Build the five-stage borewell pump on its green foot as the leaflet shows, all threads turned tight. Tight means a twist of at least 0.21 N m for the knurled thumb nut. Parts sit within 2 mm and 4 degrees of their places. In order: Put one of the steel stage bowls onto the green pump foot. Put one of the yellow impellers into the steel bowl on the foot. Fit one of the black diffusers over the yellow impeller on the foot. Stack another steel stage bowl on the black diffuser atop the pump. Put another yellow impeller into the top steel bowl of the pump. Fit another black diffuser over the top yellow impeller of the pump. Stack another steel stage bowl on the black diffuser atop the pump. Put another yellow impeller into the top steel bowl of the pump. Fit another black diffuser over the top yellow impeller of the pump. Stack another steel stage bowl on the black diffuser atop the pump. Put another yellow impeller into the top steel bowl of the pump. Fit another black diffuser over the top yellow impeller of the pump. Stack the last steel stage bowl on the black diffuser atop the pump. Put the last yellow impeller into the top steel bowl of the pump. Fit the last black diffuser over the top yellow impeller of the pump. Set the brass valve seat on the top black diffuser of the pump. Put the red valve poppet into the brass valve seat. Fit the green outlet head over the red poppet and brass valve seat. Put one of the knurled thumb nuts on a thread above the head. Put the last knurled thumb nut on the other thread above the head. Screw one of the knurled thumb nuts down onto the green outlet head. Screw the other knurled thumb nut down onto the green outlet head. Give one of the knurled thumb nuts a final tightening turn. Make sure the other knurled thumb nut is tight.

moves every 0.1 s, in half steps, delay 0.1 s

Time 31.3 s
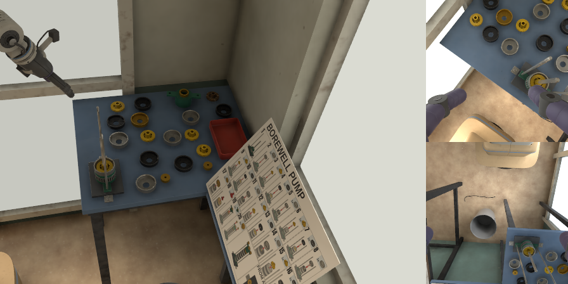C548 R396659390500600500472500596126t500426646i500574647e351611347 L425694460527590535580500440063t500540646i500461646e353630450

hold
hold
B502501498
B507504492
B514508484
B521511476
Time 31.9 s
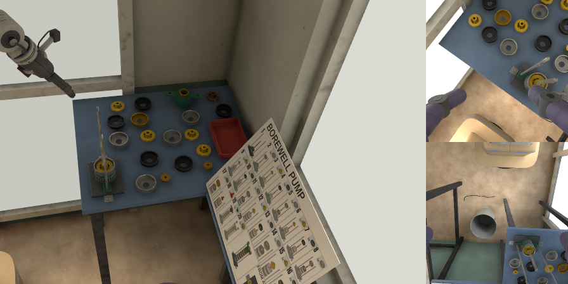C548 R397659390500600500473500596126t500426646i500574647e353611348 L428694459528590535579500438063t500540646i500461646e358631452

B527514469
B533517463
B537520458
B540521454
B543522452
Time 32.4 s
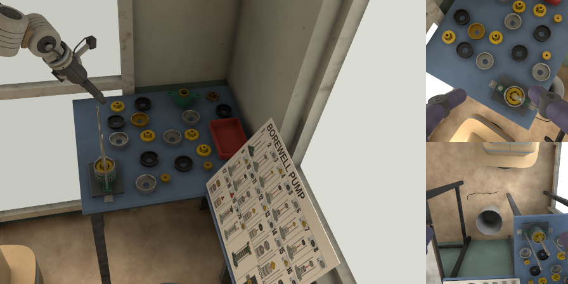C548 R413659391500600500487500599126t500426646i500574647e363611356 L452694456532590531570500428063t500540646i500461646e383631458

B545523450
B544522451
B540521455
B537519458
B531516464
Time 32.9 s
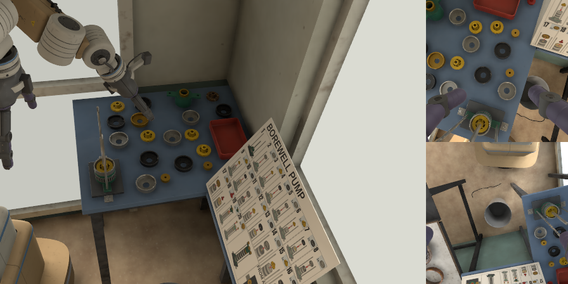C548 R432659390500600500505500600126t500426646i500574647e376611364 L483694446537590524556500417063t500540646i500461646e414630460

L495496496500500500500 B526514471
B520511478
B512507486
B505503494
L492496499
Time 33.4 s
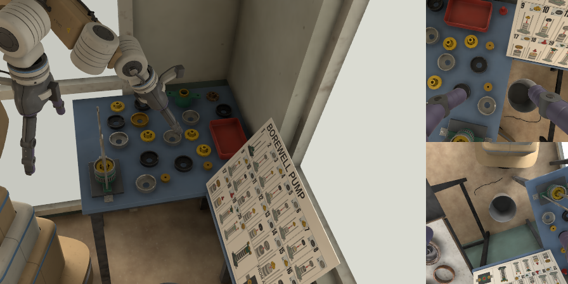C548 R442659388500600500514500599126t500426646i500574647e382611366 L497694439538590521548500412063t500540646i500461646e427630460

hold
hold
hold
L489532513499490502500
L481566525499480502500
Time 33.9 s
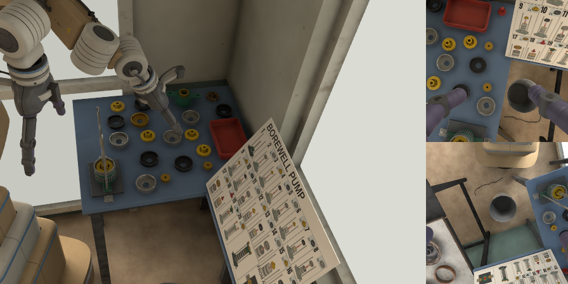C548 R441659387500600500514500599126t500426646i500574647e382611366 L496695440538590521549500413063t500540646i500461646e428631461

L477586532499476502500e525520525
L474594536499474502500
L474596536497472503500
L474594534497472503500
L474596536497472501500
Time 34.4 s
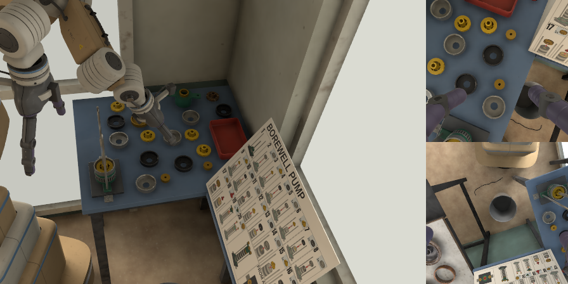C548 R441659388500600500514500599126t500426646i500574647e382611366 L490720449530591528569500427063t500540646i500461646e437639468

L476594536497472501500
L476594536497472501500
L474594534497472501500
R496498499 L476590534497474501500
L477584532497476501500
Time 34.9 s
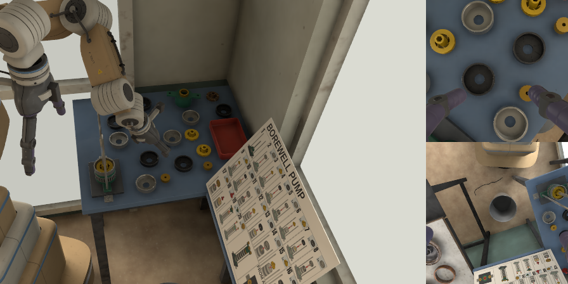C548 R441659388500600500514500599126t500426646i500574647e382611366 L484747459520592533586500448063t500540646i500461646e445655474

L481568525497480501500
L486548518497486501500
L491524510500492500500
hold
L498496499
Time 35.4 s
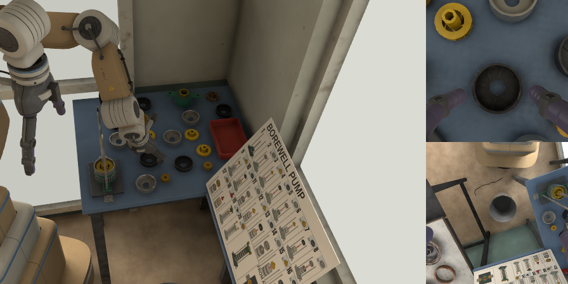C548 R441659388500600500514500599126t500426646i500574647e382611366 L480762464514593535592500461063t500540646i500461646e448663475

hold
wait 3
L499496497
hold
hold
hold
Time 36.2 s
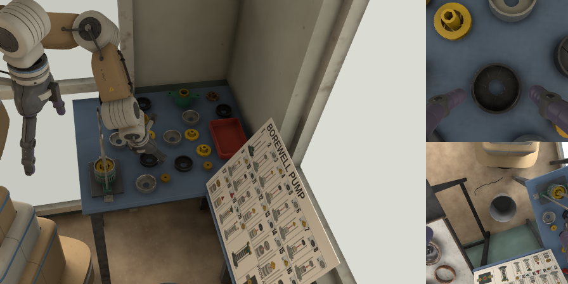C548 R441659388500600500514500599126t500426646i500574647e382611366 L480761464515593535592500461063t500540646i500461646e448663475

L498508499
L500518500t500495500i500505500
L500518500
L498512499t500495500i500505500
L496506499t500495500i500505500
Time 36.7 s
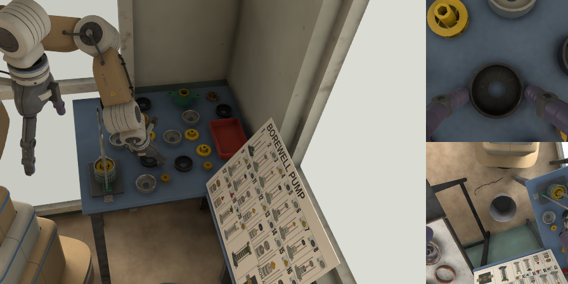C548 R441659388500600500514500599126t500426646i500574647e382611366 L481765464514593535592500461056t500536646i500464646e448666475

Lt500500501i500505500
Lt500497500
Lt500493498i500511498
Lt500489498i500515497
Lt500490498
Lt500489498i500516497
hold
L498496499
L498484499
L496468499
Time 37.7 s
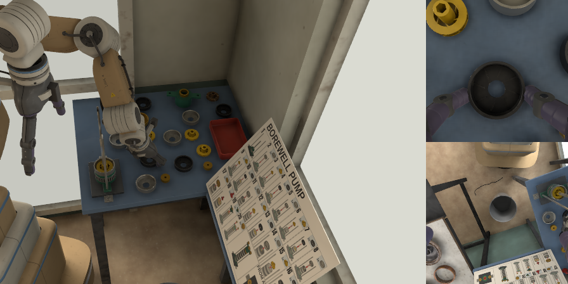C548 R441659388500600500514500599126t500426646i500574647e382611366 L481765464514593535592500461051t500534646i500466646e448666475

L493444489498508499500
L489422482501518498500
L485406476501522498500
L483400474500524500500
L486400472501524503500e465418491
